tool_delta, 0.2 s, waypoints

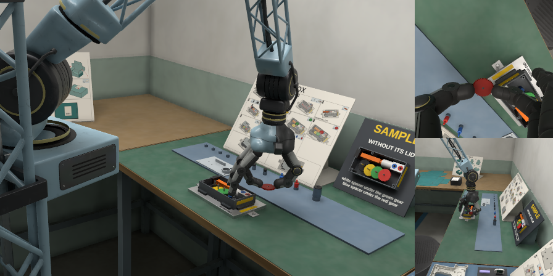R 186 501 1125, 1 100 0, -100 1 3, 27, tips 0 -27 158, 30 94 176, 0 23 160, -30 95 176. Camera 579, 2 32 95, 100 -5 0

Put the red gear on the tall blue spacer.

R484548502499500500485t500506498i500500500m500492497r500500500
